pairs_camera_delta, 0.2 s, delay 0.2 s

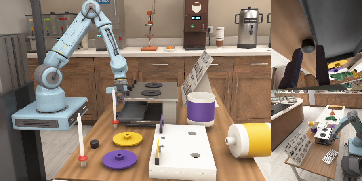R -66 63 1348, 11 99 -10, 98 -12 -14, 26. Base. Camera 477, -3 -96 -26

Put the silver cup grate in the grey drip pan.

position x=-8 y=-28 z=+68 rotation rx=-5.2 ry=-13.3 rz=-4.1 | base forward=+0 left=+0 turn_left=+0.0
